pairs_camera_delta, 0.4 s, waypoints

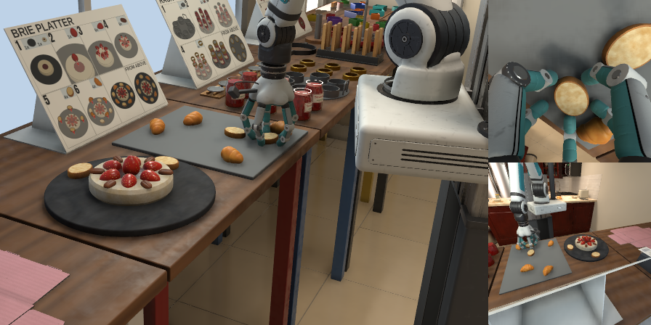R 60 -65 1477, -4 91 40, 50 -33 80, 58, tips 0 -37 146, 35 -12 146, 22 30 146, -21 30 146, -36 -12 146. Camera 1413, 4 -92 -40

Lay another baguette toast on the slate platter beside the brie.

position x=+0 y=+1 z=+0 rotation rx=-0.1 ry=+0.0 rz=+0.0 grip=-9 thumb thumb_x=+0 thumb_y=+4 thumb_z=+0 index index_x=-5 index_y=+2 index_z=+0 middle middle_x=-3 middle_y=-3 middle_z=+0 ring ring_x=+3 ring_y=-4 ring_z=+0 little little_x=+5 little_y=+2 little_z=+0
